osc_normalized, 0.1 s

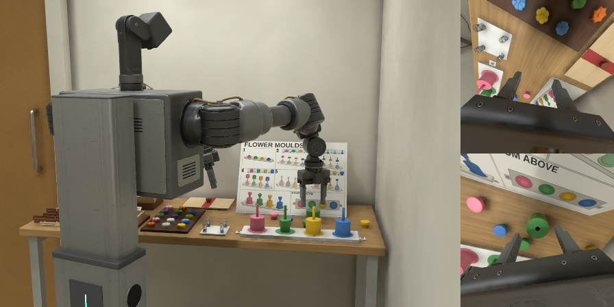R 664 -339 75, 0 0 -100, 70 -71 0, 68. L 537 4 142, 12 -22 -97, 88 47 0, 63. Base. Camera -1122 -854 574, 89 42 -17, 43 -90 -1

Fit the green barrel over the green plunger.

[0.001, 0.001, -0.075, 0.000, 0.000, 0.000, -0.24, 0.000, 0.000, 0.000, 0.000, 0.000, 0.000, -0.15, 0.000, 0.000, 0.000]
